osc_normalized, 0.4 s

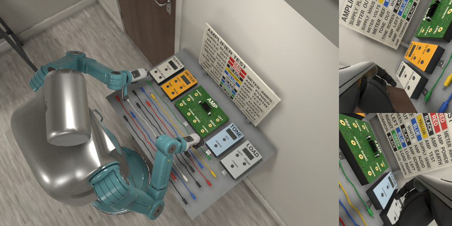R 421 -258 148, 9 -39 -92, 99 7 7, 46, tips 15 5 124, 16 87 125, 6 44 75. L 420 198 147, 17 33 -93, -98 13 -13, 46, tips 15 -5 124, 16 -87 125, 6 -44 75. Base. Camera 156 -425 1348, 21 30 -93, 81 -58 0

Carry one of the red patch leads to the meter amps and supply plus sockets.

[-0.021, -0.162, -0.108, -0.180, 0.001, -0.027, 0.59, 0.000, 0.082, 0.000, 0.000, -0.099, 0.000, 0.000, 0.000, 0.000, -0.037, -0.116, -0.109, -0.114, -0.286, -0.295, 0.59, 0.000, -0.082, 0.000, 0.000, 0.099, 0.000, 0.000, 0.000, 0.000, 0.000, 0.000, 0.000]
